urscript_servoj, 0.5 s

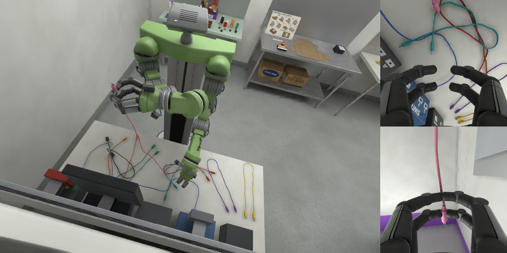R joints -37 80 27 31 5 153 65, 547 -115 706, 10 -99 -10, 99 10 0, 0, tips 17 -6 131, 18 4 130, -18 11 129, -18 -10 129. L joints -2 2 59 58 102 165 81, 544 194 128, 2 4 -100, -91 41 0, 23, tips 18 19 131, 18 -20 130, -18 -20 131, -18 19 130. Torso joints 742. Base. Camera 893 155 1124, -59 -2 -81, -22 96 14
servoj([-0.6472, 1.3922, 0.4744, 0.5386, 0.0902, 2.6760, 1.1311]) # right
rq_move(255) # right
set_thumb([0.017, -0.006, 0.131]) # right
set_index([0.018, 0.004, 0.130]) # right
set_middle([-0.018, 0.011, 0.129]) # right
set_ring([-0.018, -0.010, 0.129]) # right
servoj([-0.0327, 0.0430, 1.0273, 1.0182, 1.7766, 2.8832, 1.4107]) # left
rq_move(209) # left
set_thumb([0.018, 0.019, 0.131]) # left
set_index([0.018, -0.020, 0.130]) # left
set_middle([-0.018, -0.020, 0.131]) # left
set_ring([-0.018, 0.019, 0.130]) # left
set_torso([0.742])
set_base([0.000, 0.000, 0.0000])

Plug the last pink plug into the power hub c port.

servoj([-0.4450, 1.0855, 0.6197, 0.8202, -0.0591, 2.7413, 0.9452]) # right
set_thumb([0.018, 0.015, 0.111]) # right
set_index([0.018, -0.028, 0.098]) # right
set_middle([-0.018, -0.021, 0.102]) # right
set_ring([-0.018, 0.022, 0.101]) # right
servoj([-0.0324, 0.0401, 1.0311, 1.0178, 1.7752, 2.8843, 1.4093]) # left
set_middle([-0.018, -0.020, 0.130]) # left
set_base([0.000, 0.000, 0.0001])
